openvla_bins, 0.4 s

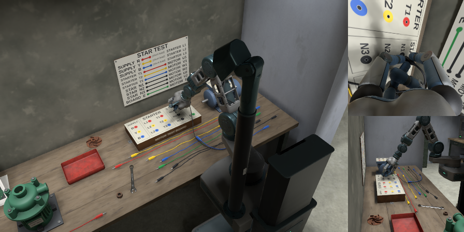R 14 -59 1775, -31 31 90, 15 -92 36, 0, tips 0 -16 157, 24 0 161, 0 -23 98, 2 0 145. Base. Camera 2006, -7 -74 -67

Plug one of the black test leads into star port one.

129 130 133 128 128 128 0 128 128 128 128 128 128 128 128 128 128 128 128 128 128 128
